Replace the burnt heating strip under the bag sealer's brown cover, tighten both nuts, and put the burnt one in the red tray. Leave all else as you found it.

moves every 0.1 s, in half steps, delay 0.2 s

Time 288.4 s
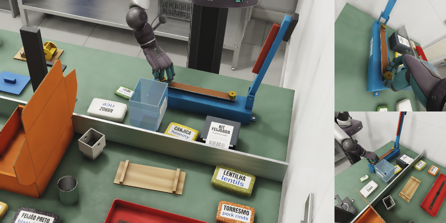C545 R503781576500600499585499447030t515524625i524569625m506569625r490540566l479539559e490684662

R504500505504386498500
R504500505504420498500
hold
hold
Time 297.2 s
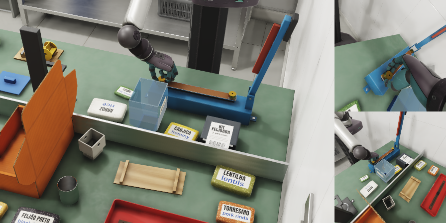C545 R503782577502600500599498516024t515526625i524566625m506566625r490540566l479539560e496694645

Ri500495500m500495500
Rt500504499i500499499m500499499
Rt501512497i499498498m500498498r500500499l500501499
Rt502519495i499495498m499495497r500500497l500500497
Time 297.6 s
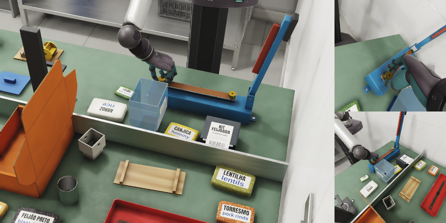C545 R503782577502600500599498516022t515525625i524562626m507562626r490540566l479539560e496694645

R501498503500510500500t502520494i499492498m499493497l501500497
R503498502500534500500t502518495r500500497l501500497
R503498502500564500500m500492497r500500497l501501497
R503498502500600500500
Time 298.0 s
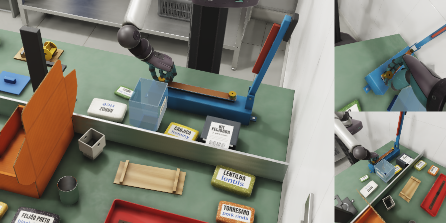C545 R503782577502600500599498512019t515529624i524562625m506563625r490540563l479539557e496693646

R503498502500624500500r500500497l500500498
R503498502500640500500l500500498
R503498502498648499500r500501497l500500498
R503496502498650499500
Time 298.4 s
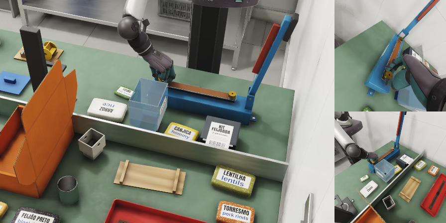C545 R503782576501600500591499458019t514528624i524562625m506562625r490540560l479540554e493683657

R502498504498650499500m500494498l500501498
R502498504500650500500
R502498504499646502500r499501499
R502498504499636502500
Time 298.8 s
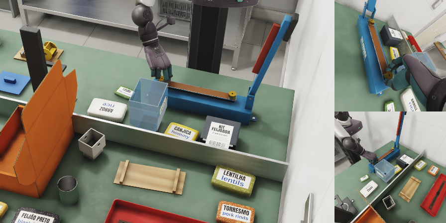C545 R503782576501600499535499406019t514528624i524561625m506562625r490541557l479541551e499670664

R502498504499624502500
R502498504499608502500t505518495m499492497r500501499l500501500e660454417
R503498502501592503500e664470417
R503498502501580503500
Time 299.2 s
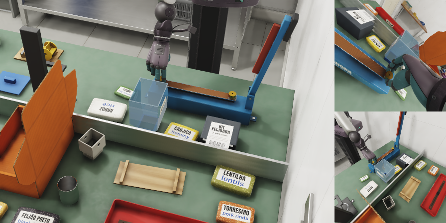C545 R503782577501600499468499405019t513529624i524562625m506563625r490542557l478541551e518660655

R502496501501572503500e647496432
R501496498499574502500e603504451
R501496498499592502500e551514464
R501498498499616502500
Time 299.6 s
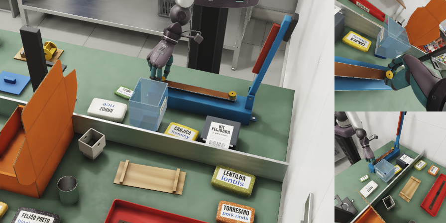C545 R503782577499600499433498426019t515529624i524563625m506563625r490542556l478542551e540658645

R503498499500634500500
R504498501501644498500
R504498501502648497500
R504498501502646497500
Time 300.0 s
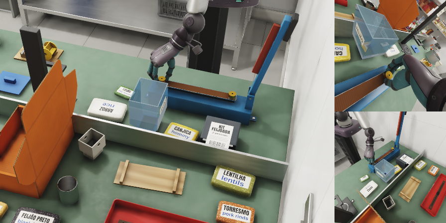C545 R503782577497600498402497480019t515528625i524562625m506562625r490542556l478542551e543662640

R506498502502630497500
R504498501501608498500t501519494m500494497r500501499
R504498501501570498500
hold
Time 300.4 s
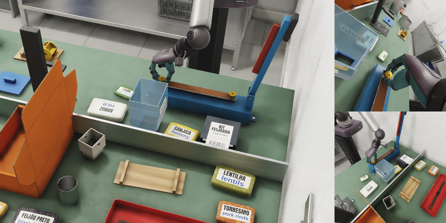C545 R503782577498600500413498548019t516528624i524562625m506562625r490542556l478542551e541672631

R503498502500516500500
R502498501500506500500
R502498501
Rt501517495i498491497
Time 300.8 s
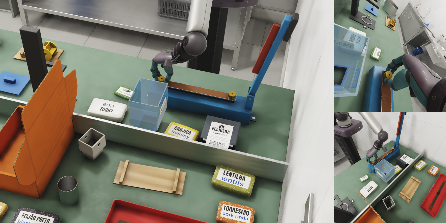C545 R503782577498600501422498563019t515529624i524563625m506563625r490543556l478542551e540675629

Rt500512497i498494498m500495498
R502498501500496500500t500503499i500498499m500498499
R502498501500490500500t500499500i500501500m500501500
R502498501500466500500t500497500i500503500m500503500e512482511
R502498501500438500500t500496500i500504500m500504500
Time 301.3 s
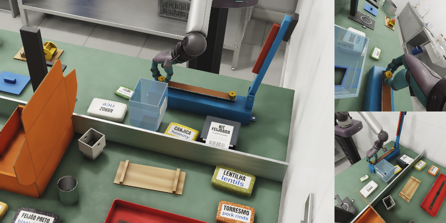C545 R503782577498600501422498562021t516528624i525564625m506564625r490543556l478542551e540675629

R502498501500406500500
R502498501500380500500t500498500i500503500m500503500r500499501l500500501
R500498500500362500500r500498504l501498503
R502498501500354500500l501497504e502434562
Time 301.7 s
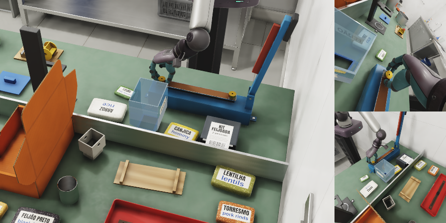C545 R503782576498600501404498527029t515524624i524568625m506568625r490543556l478542551e542669634

R503498502500352500500r500499506l501497504
R505498503500356500500r500499505l500499505e507456543
R507500507500374500500t500501500r500500504l500501503
R507502512501394498500r500500502l500501503e445482542
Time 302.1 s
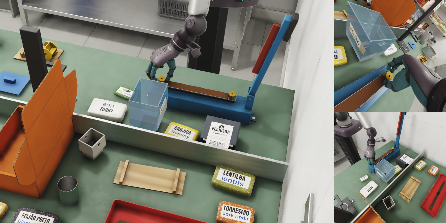C545 R502782576497600499411497454030t515524624i524569625m506569625r490540562l479538557e542660642

R505504513504412498500r500500502e397494553
R502502508502418497500e361504568
R498498503499410497500i499500500
R497496501498398499500
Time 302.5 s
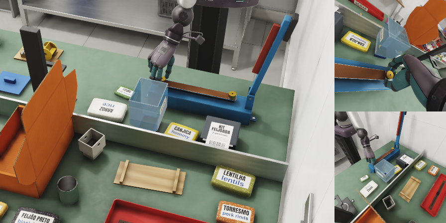C545 R504782577499600500446499416029t515525624i524569625m506569625r490540565l478539559e531658649

R496492499497384501500
R496492499496372499500m501500500
R493492500496362499500e379576551
R492494502497356498500e402584521
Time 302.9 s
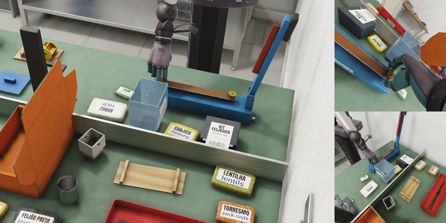C545 R504782577500600500500500400029t515525624i523569625m506569625r490540566l478539559e508663661

R492496502498352499500
R494498501498352499500
R495498504498352499500
R496498502499352497500t499500500
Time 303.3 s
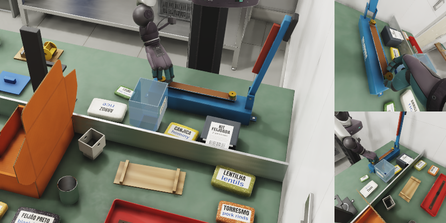C545 R504782576500600499569499428029t516525624i523569625m507569625r490540566l478539559e496675662

R496498502501362498500
R499498502501378498500
R499500502501410498500
hold
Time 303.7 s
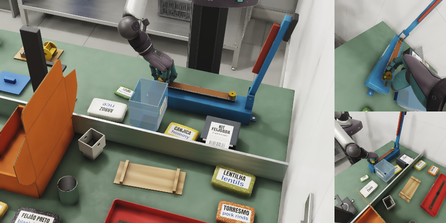C545 R503782577501600499600499492030t515524624i523569625m507569625r490540566l478539559e494690651

hold
hold
hold
hold
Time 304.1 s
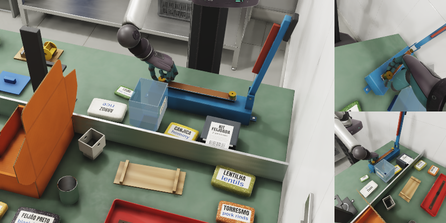C545 R503782577502600500599498515030t515524624i523569625m507569625r490540566l478539559e496694646

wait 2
Rt500505500i500495500m500495500
hold
Rt500505500i500495500m500495500
Rt500499500i500495500m500495500
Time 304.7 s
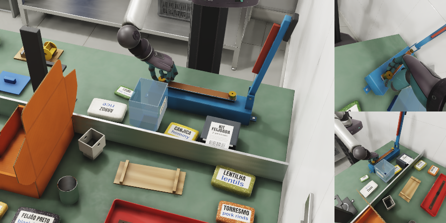C545 R503782577502600500599498516024t515527625i523566625m507565625r490540566l478539559e496694645

Ri500495500m499500500
Rt501506498i500498499m499498499
Rt501515496i499497498m499496498r500500498l501500498
Rt501516496i499496498m500495498r500500497
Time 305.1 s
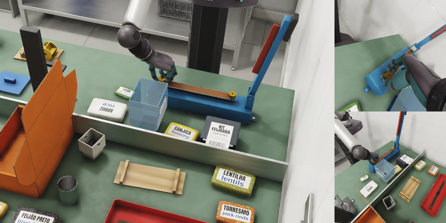C545 R503782577502600500599498516022t515526625i524562626m506564625r490540566l478539559e496694645

R502498501499504502500t501512498i499496499l501500497
R503496502499528502500t501512497i499495499m500494498r500500497
R503498502499556502500r500500497l501500498
R503498502500592500500l500500498
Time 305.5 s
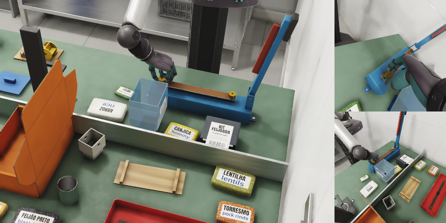C545 R503782577502600500599498513020t515528624i523563625m506564625r490540562l479539557e496694646

R503498502500620500500r500500497l500500498
R503498502498638499500
R503498502498646499500t501514497r500501497l500501498
R502498501498650499500
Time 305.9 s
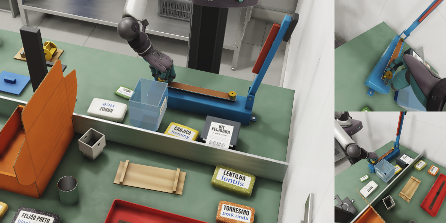C545 R503782577501600500592499461020t515528624i523563625m506563625r490540559l479539554e493684656

R502498501498650499500t501516495i500495498l500501498
R502498501500650500500t502518495i500494498m500493497r499501499
R501498503499648502500t503519494l500501499
R502498504499638502500r500501499l500501499
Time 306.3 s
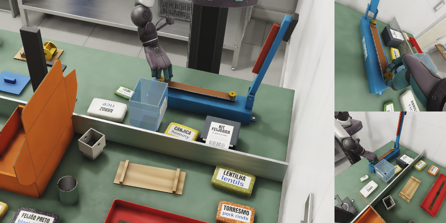C545 R503782576501600499538498408019t513528624i524562625m506563625r490541557l478541552e499670664

R502498504499626502500r500501499
R502498504499612502500
R502498501499594502500e664466417
R502498501501580503500t505516496i498493498m499490497r500501500e661482422
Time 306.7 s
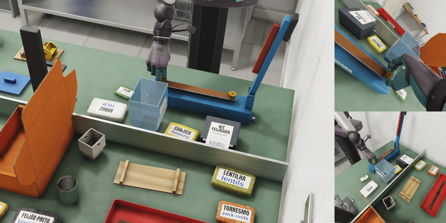C545 R503782577500600499471499404019t513530624i524562625m506564625r490542556l478542551e517660656

R502498501501570503500
R501496498501568503500e638504441
R501494498499580502500e589512457
R501496498499598502500
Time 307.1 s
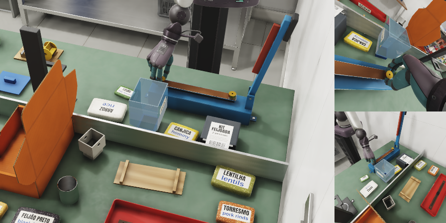C545 R503782577499600499435499424019t515530624i524564625m505564625r490543556l478542551e540658645

R500496500500618500500
R502498501501632498500m500493497
R503498502501642498500
R504498501501646498500
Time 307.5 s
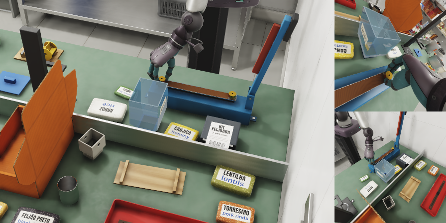C545 R503782576498600498405497470019t515528625i524562625m505562625r490543556l478542551e546661640

R504498501501640498500e495574436
R504498501501624498500
R504498501501594498500
R504498501501558498500
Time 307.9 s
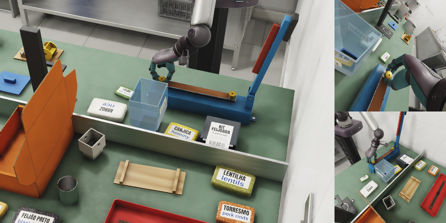C545 R503782577498600500409498541019t515528625i524562625m505562625r490543556l478542551e545671631

hold
hold
hold
Rt501516495i498491497m501493496
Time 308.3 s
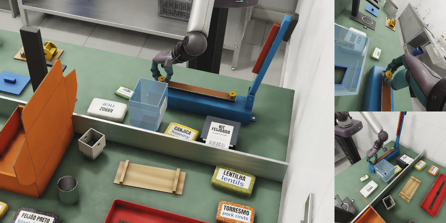C545 R503782577498600501422498562019t516529625i524563625m505563625r490543556l478542551e544675628

hold
R502498501500498500500t500508498i499495499m500496498
R502498501500496500500t500499500i501500500m499499500
R502498501500480500500t500498500i500502500m499502500
R501498503500456500500t500496500i500504500m499504500
R501498503500426500500t500496500i499504500m500504500
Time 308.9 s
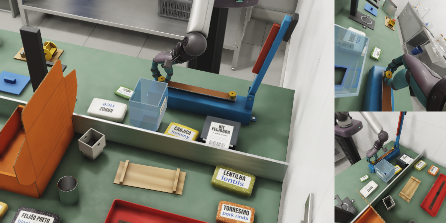C545 R503782577498600501422498562021t516528625i524565626m506564625r490543556l478542551e544675628

R499498502500394500500e518440546
R499498502500372500500m500502500r500499502l500499502
R501498503499358502500m501501500r500497504l501497503
R503498502499356502500t499500500r500498506l501498505
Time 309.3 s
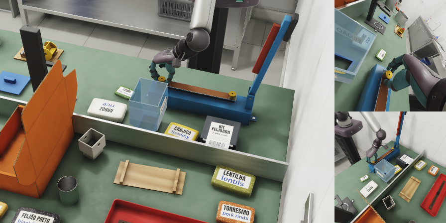C545 R503782576498600501404498529029t516524625i524569626m505568625r490543556l478542551e545667634

R505498503500360500500r500499504l500499503
R505498503500370500500l500500502e510468531
R507500507501392498500r500500502l500500502
R508502510502412497500e447484532
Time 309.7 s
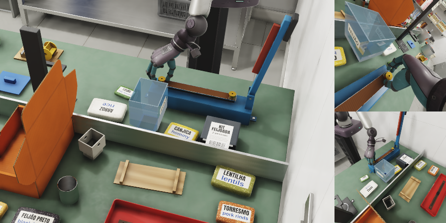C545 R502782576497600499410497457030t515524625i523569626m506569625r490541562l478539556e545659642

R505504511504428498500r500500502l501500502e399490546
R500502507501436498500r500500502l501500502
R498498503500432500500r500500502
R499496502498420499500l500500501
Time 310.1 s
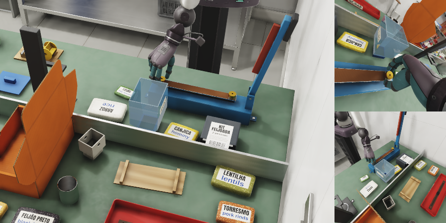C545 R504782577499600499439498421030t515524625i523569626m506569625r490541564l479539558e536658647

R500494500498406499500
R498494499498390499500
R496492499497374501500e351570578
R494494501497362501500e370582557
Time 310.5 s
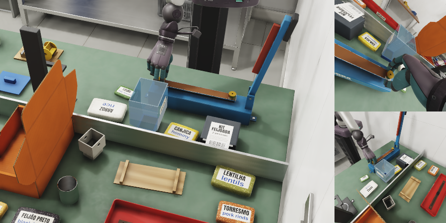C545 R504783577500600499477499403030t515524625i523569626m506569625r490541565l479539559e513661658

R493494503496354499500
R493496503497352498500
R495498504498350499500
R495500504498350499500
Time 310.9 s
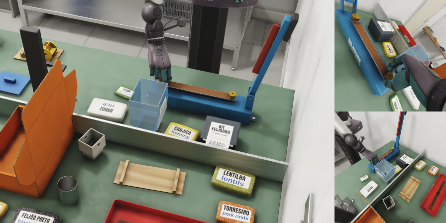C545 R504782576500600499545499411030t515524625i523569626m506569625r490541566l479539559e496673665

R498500503500350500500
R498500503501362498500
R501500503501378498500
R503500502503410499500
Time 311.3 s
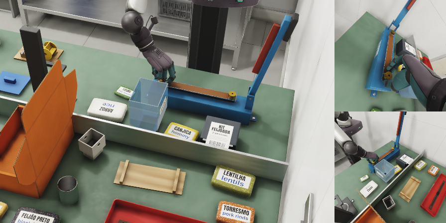C545 R503782576501600499595499468030t515524625i523569626m506569625r490541566l479539559e492688655

hold
R504498501
R502498501500490500500
hold
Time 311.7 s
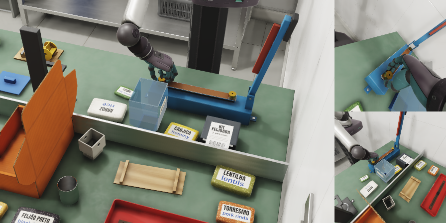C545 R503782577501600500599499514030t515524625i523569626m506569625r490541566l479539559e494695647

hold
hold
Rt500502500i500498500m500499500
Rt500506500i500494500m500495500
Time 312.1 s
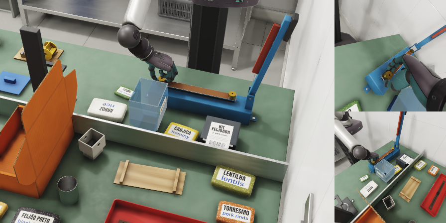C545 R503782577502600500599498516030t515524625i523569626m506569625r490541566l479539559e495696646

Rm500495500
Rt500506500i500494500m500495500
Rt500500499i500494500m500495500
Rt500503499i500498499m500499499
Rt501510497i499496498m500497498r500500499l500500499
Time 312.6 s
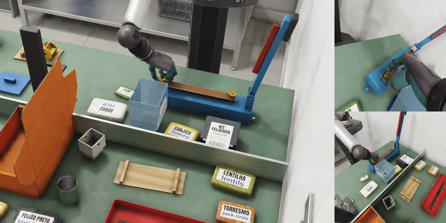C545 R503782577502600500599498516021t515528625i524564626m506564626r490541566l479539559e495696646

Rt502518495i499494497m500495497r500500497l501500497
Rt502520494i499491497m500493497
R503498502500516500500r500500497l501501497
R503498502500542500500m499492497r500500497l501500498
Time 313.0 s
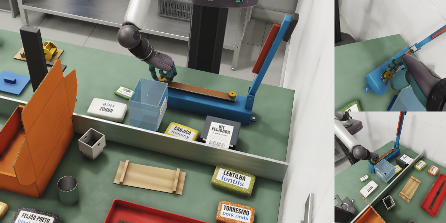C545 R503782577502600500599498516019t515529624i524563625m506563625r490541564l479539557e495696646

R503498502500578500500l500500498
R503498502500610500500t502518495r500500497l500500498
R503496502500632500500
R503496502498644499500m500493498r500501497l500501498
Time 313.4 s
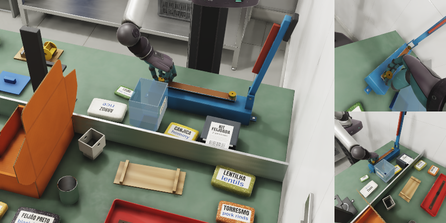C545 R503782576501600500600499494019t515529624i524562625m506563625r490540560l479539555e492690653

R503498502498650499500
R503498502498652499500
R503498502498652499500i498493498r499501499l500501499
R503498502499652502500
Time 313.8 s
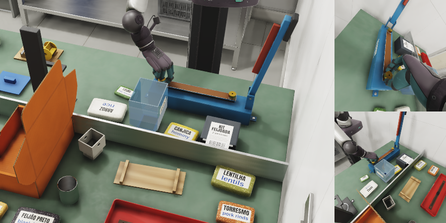C545 R503782576501600499570499428019t513528624i524561625m506562625r491541557l479540552e494676664

R501498503499642502500t506519494r499501499l500501499
R501498503499624502500t508519495m500493497r500501499
R501498503499592502500
R499498502499556502500t510519495m499491496
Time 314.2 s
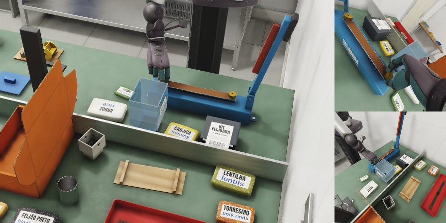C545 R504782576501600499501499400019t510529624i524561625m506564625r490542557l478541551e509663661

hold
hold
hold
hold
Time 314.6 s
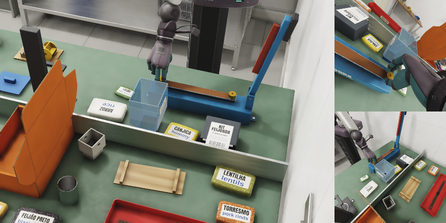C545 R504782576500600498470498405018t514530624i524560625m506565625r490543556l478542551e519659655

R496498502499504502500
R496498502499514502500
R498498503499528502500t505517495m500489496
R498498503502538501500e576490462
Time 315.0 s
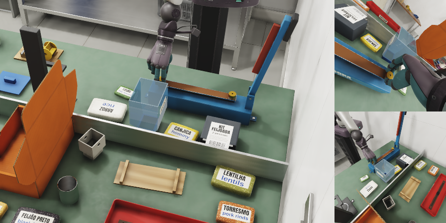C545 R504782576500600498468498405018t515530624i524560625m506565625r490543556l478542551e520659655

R498498503502542501500e588492455
R499498502500532500500
hold
hold
